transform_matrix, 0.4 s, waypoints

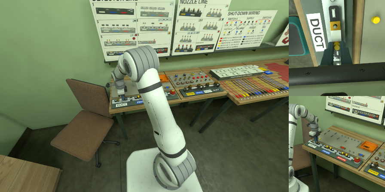R 572 232 36, 1 0 -100, 100 5 1, 13. Camera 3 138 627, 69 -11 -72, -15 -99 0
matrix: -0.050 0.999 0.007 0.572 0.999 0.050 0.005 0.232 0.004 0.007 -1.000 0.036; gripper: 0.013

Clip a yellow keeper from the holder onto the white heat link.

matrix: -0.050 0.999 0.007 0.572 0.999 0.050 0.005 0.232 0.004 0.007 -1.000 0.033; gripper: 0.023
